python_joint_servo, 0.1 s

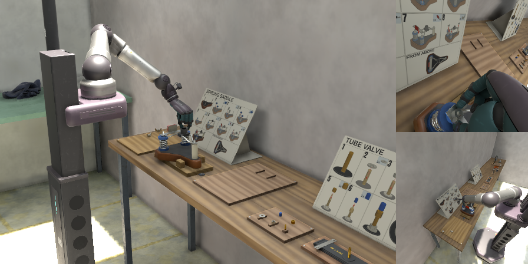R joints -63 74 -53 104 34 26 71, 508 63 140, 1 0 -100, 42 -91 0, 8, tips 10 30 124, 17 62 125, 6 44 73, -10 40 65, -22 40 59. Torso joints 892. Base. Camera -671 -1841 867, 52 79 -32, 83 -55 -1
arm.servo_j([-1.100, 1.300, -0.919, 1.811, 0.599, 0.450, 1.241])
arm.gripper.move(0.008)
arm.move_thumb(0.010, 0.030, 0.124)
arm.move_index(0.017, 0.062, 0.125)
arm.move_middle(0.006, 0.044, 0.073)
arm.move_ring(-0.010, 0.040, 0.065)
arm.move_little(-0.022, 0.040, 0.059)
torso.move(0.892)
base.move(0.000, 0.000, 0.000)

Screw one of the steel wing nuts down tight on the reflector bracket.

arm.servo_j([-0.931, 1.116, -0.705, 1.964, 0.454, 0.006, 0.879])
arm.gripper.move(0.026)
arm.move_thumb(0.016, 0.018, 0.124)
arm.move_index(0.015, 0.075, 0.125)
arm.move_middle(0.006, 0.044, 0.074)
arm.move_little(-0.021, 0.040, 0.059)
base.move(0.000, 0.000, -0.001)
